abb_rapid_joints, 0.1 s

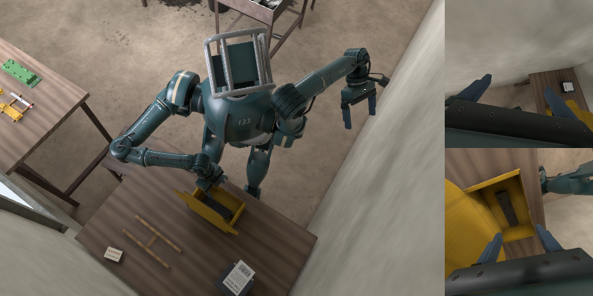R joints 82 25 -88 126 78 -79 31, 309 10 978, 5 26 -96, -95 32 4, 70. L joints 156 -8 31 126 44 92 -97, 5 437 1291, 48 43 -76, 78 -60 16, 110. Torso joints 426. Base. Camera 678 202 2227, -40 -17 -90, -34 94 -2
T_ROB_R: MoveAbsJ [82.3,24.9,-87.6,126.3,78.1,-79.3,30.7], vmax, fine, tool0;
T_ROB_R: g_MoveTo 69.7;
T_ROB_L: MoveAbsJ [156.0,-8.5,31.3,126.2,43.7,92.3,-96.8], vmax, fine, tool0;
T_ROB_L: g_MoveTo 110.0;
Set_torso [425.9];
Set_base [0.0,0.0,0.0];

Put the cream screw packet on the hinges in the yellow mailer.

T_ROB_R: MoveAbsJ [88.3,26.5,-80.9,129.9,90.7,-86.4,36.1], vmax, fine, tool0;
T_ROB_R: g_MoveTo 72.2;
T_ROB_L: MoveAbsJ [156.0,-8.5,31.3,126.2,43.6,92.4,-96.8], vmax, fine, tool0;
Set_base [-0.1,0.0,0.0];
